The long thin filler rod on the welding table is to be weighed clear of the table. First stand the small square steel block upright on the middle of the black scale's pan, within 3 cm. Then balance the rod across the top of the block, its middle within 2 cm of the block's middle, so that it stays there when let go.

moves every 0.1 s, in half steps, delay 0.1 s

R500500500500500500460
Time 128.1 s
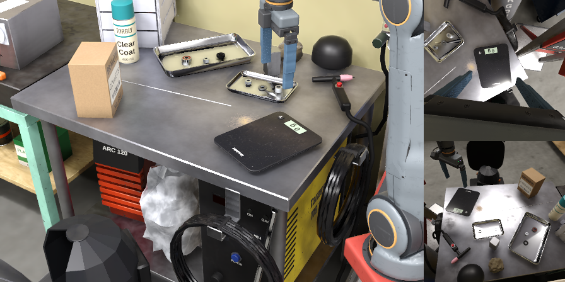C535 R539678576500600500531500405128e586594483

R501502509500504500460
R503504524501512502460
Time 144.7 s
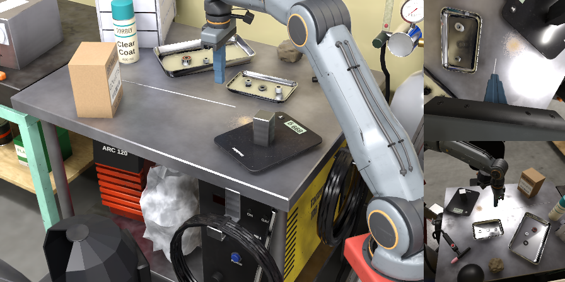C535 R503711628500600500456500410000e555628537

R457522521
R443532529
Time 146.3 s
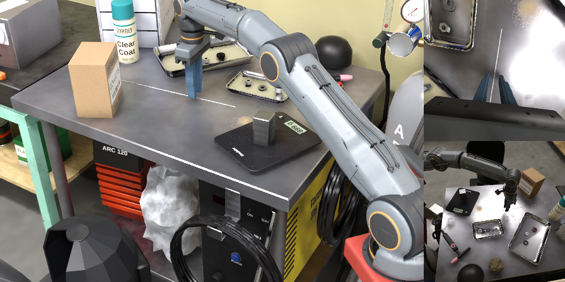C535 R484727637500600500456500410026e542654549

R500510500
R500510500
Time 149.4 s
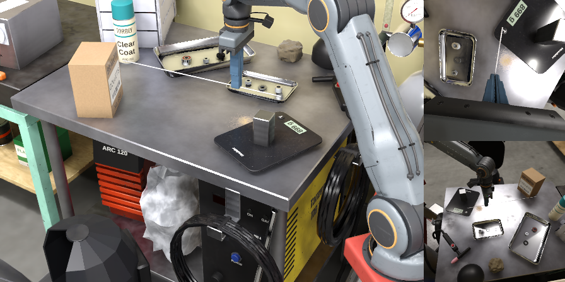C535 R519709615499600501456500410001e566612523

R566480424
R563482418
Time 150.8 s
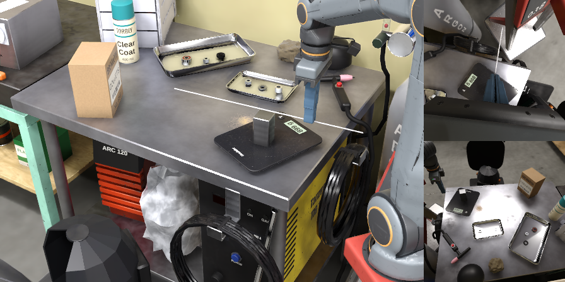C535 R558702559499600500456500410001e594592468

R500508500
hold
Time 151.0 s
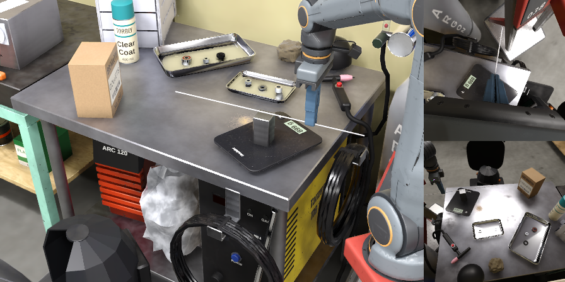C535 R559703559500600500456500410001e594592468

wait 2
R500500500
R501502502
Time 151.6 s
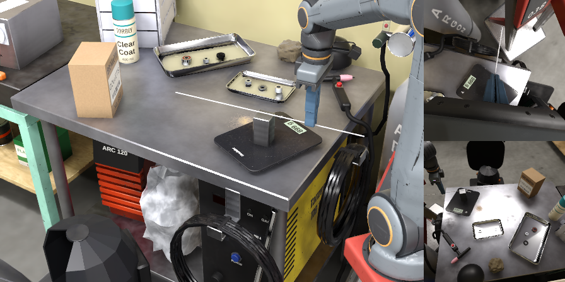C535 R559703559500600500456500410001e594592468

R501506502
R501506502
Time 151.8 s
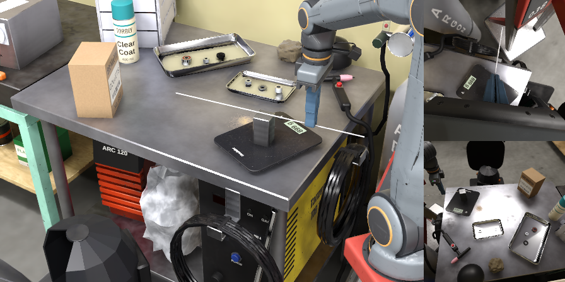C535 R559704559500600500456500410001e594592469

R500506500
R500506500
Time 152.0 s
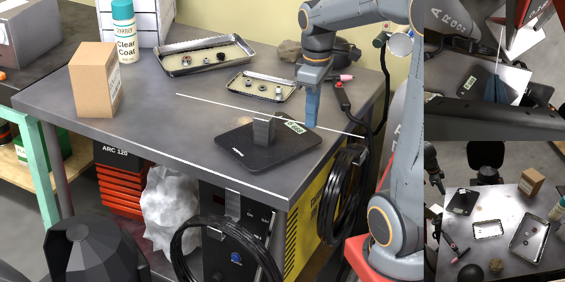C535 R559705560499600500456500410001e594592469

R502498499
R502498499
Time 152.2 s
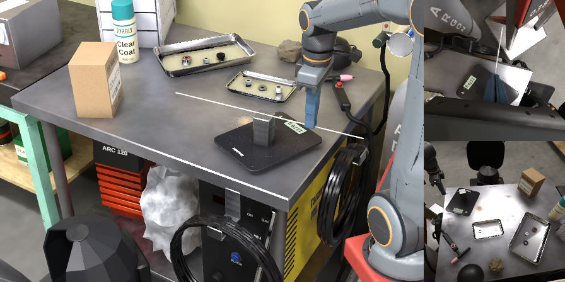C535 R559705559499600501456500410001e594592469

hold
hold
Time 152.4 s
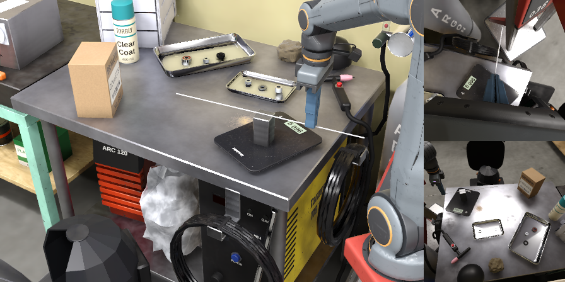C535 R559705559500600500456500410001e594592469

hold
hold
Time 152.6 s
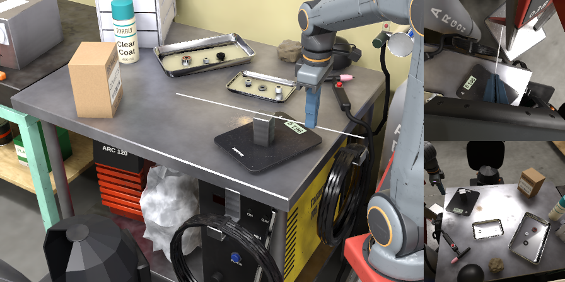C535 R559705559500600500456500410001e594592469

R500500500500502500534
hold
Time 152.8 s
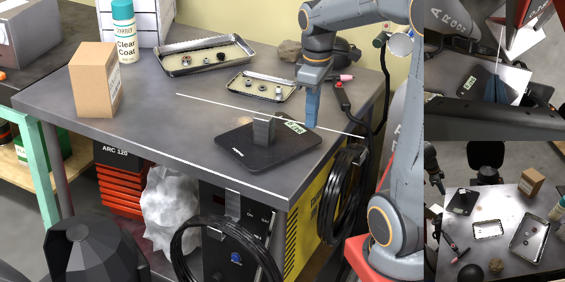C535 R559705559500600500456500410001e594592469

hold
hold
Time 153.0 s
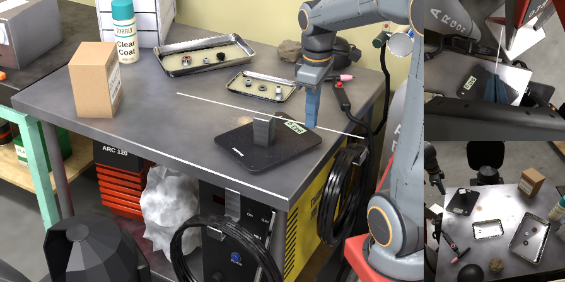C535 R559705559500600500455500410002e594592469

hold
hold
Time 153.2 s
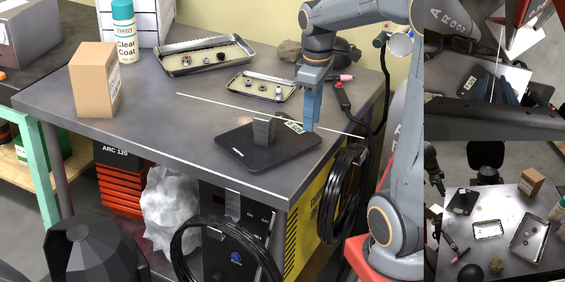C535 R559705559500600500455500410035e594592469

R500494500
R500484500
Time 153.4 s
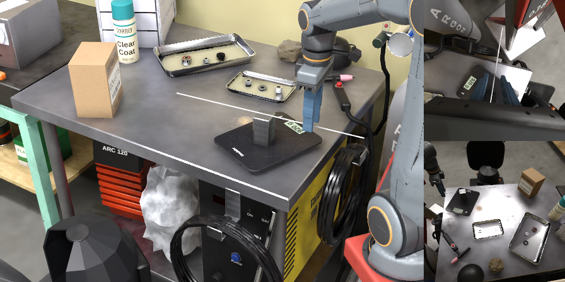C535 R559705559500600500455500410035e594592469

R500466500
R500446500
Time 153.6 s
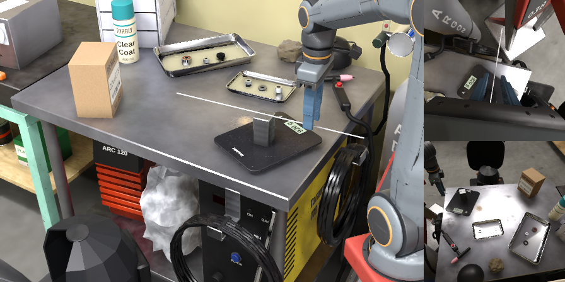C535 R559702559500600500455500410035e594592468

R500432500
R500426500
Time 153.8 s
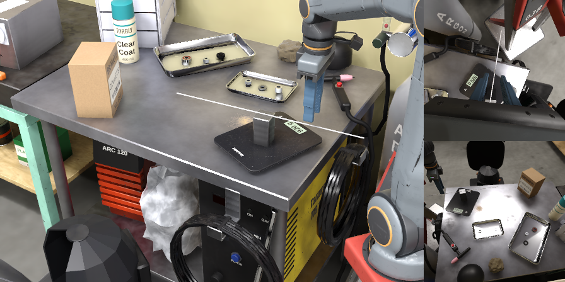C535 R559696559499600500455500410035e595592466

R500434500
R500452500
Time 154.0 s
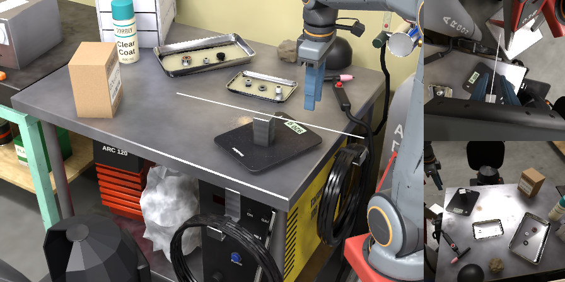C535 R559688559499600501455500410035e596593464

R500472500
R500486500
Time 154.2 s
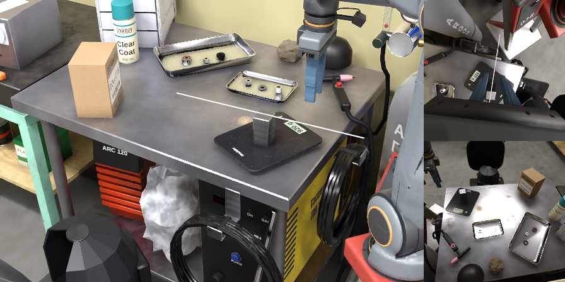C535 R559683559500600500455500410035e596593463

hold
hold
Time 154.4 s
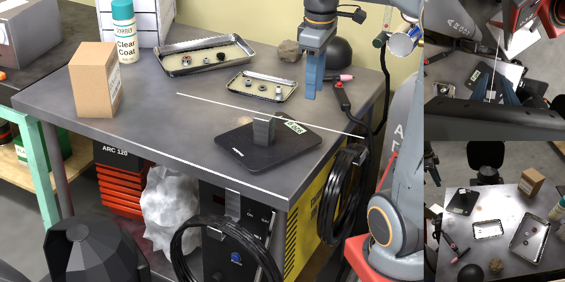C535 R559682559500600500455500410035e596593462

hold
hold
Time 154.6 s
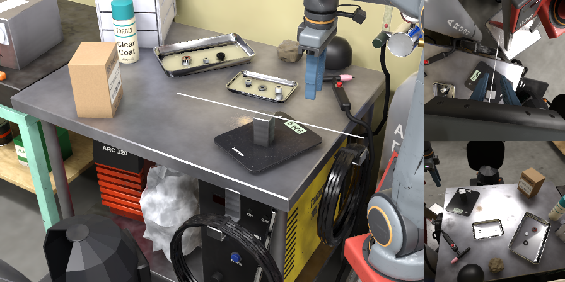C535 R559682559500600500455500410035e596593462

hold
hold
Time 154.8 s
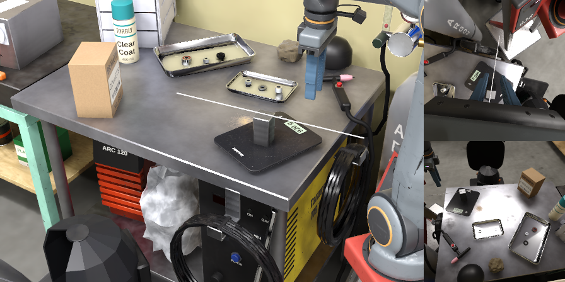C535 R559682559500600500455500410035e596593463

hold
hold
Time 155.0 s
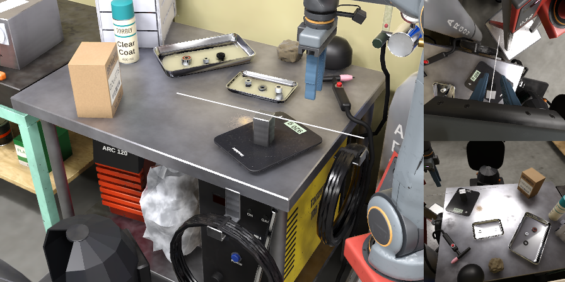C535 R559682559500600500455500410035e596593463

hold
hold
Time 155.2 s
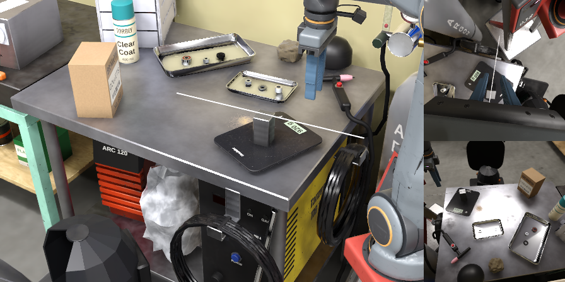C535 R559682559500600500455500410035e596593463

done
